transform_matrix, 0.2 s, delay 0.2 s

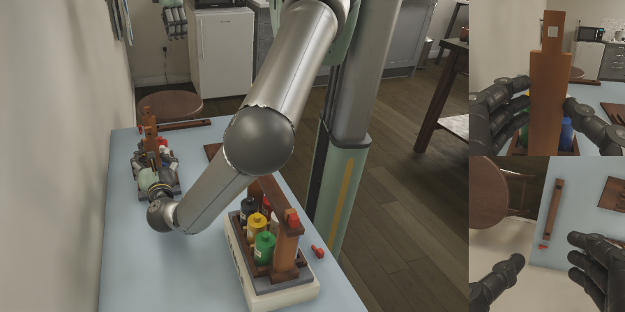R 453 -262 365, 0 0 -100, -54 84 0, 47, tips 0 -34 145, 23 31 147, 0 31 146, -23 31 146. L 461 181 140, 30 -95 -2, -95 -30 -1, 34, tips 0 26 144, 23 -26 146, 0 -26 146, -23 -26 146. Base. Camera 240 915 657, 0 -82 -57, -100 0 0
right matrix: -0.843 -0.538 0.000 0.453 -0.538 0.843 0.000 -0.262 0.000 0.000 -1.000 0.365; gripper: 0.047; thumb: 0.000 -0.034 0.145; index: 0.023 0.031 0.147; middle: 0.000 0.031 0.146; ring: -0.023 0.031 0.146
left matrix: -0.002 -0.954 0.301 0.461 -0.018 -0.301 -0.953 0.181 1.000 -0.008 -0.017 0.140; gripper: 0.034; thumb: 0.000 0.026 0.144; index: 0.023 -0.026 0.146; middle: 0.000 -0.026 0.146; ring: -0.023 -0.026 0.146
base: 0.000 0.000 0.000

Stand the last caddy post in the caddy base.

right matrix: -0.843 -0.538 -0.001 0.453 -0.538 0.843 0.000 -0.262 0.001 0.001 -1.000 0.365; gripper: 0.046; thumb: 0.000 -0.033 0.145; middle: 0.000 0.031 0.147
left matrix: -0.010 -0.953 0.302 0.458 -0.010 -0.302 -0.953 0.181 1.000 -0.012 -0.006 0.137; gripper: 0.020; thumb: 0.000 0.005 0.137; index: 0.023 -0.012 0.142; middle: 0.000 -0.012 0.142; ring: -0.023 -0.012 0.142
